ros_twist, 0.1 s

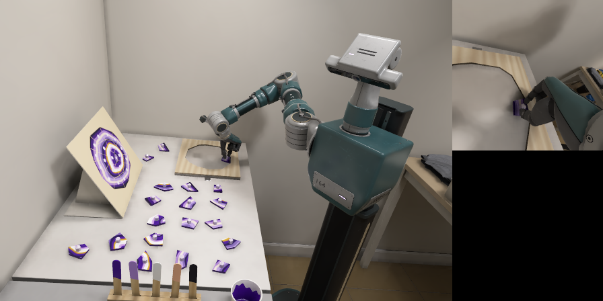R 27 -563 839, -1 -1 -100, -98 -21 1, 5, tips 16 32 125, 16 60 126, 6 45 63, -10 43 56, -22 42 51. Base. Camera 805 391 1512, -55 -69 -47, -81 58 10

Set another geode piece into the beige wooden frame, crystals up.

twist: {linear: {x: 0.006, y: -0.004, z: 0.079}, angular: {x: 0.00, y: 0.00, z: 0.00}}
gripper: {position: 0.009}
thumb: {thumb_x: 0.000, thumb_y: 0.000, thumb_z: 0.000}
index: {index_x: 0.000, index_y: 0.000, index_z: 0.000}
middle: {middle_x: 0.000, middle_y: -0.020, middle_z: 0.031}
ring: {ring_x: 0.001, ring_y: -0.013, ring_z: 0.041}
little: {little_x: -0.007, little_y: -0.002, little_z: 0.024}
cmd_vel: {linear: {x: 0.000, y: 0.000}, angular: {z: 0.00}}
